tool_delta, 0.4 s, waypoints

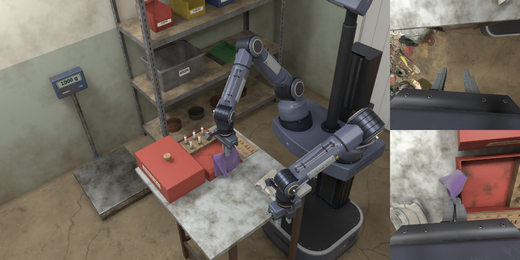R 32 1174 1193, 0 100 0, -59 1 81, 3. L 217 1179 817, 0 100 0, 90 0 43, 35. Base. Camera 1301, -6 65 76, 100 9 0

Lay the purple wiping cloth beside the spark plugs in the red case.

R499593543500500500497 L500500500 B500500500
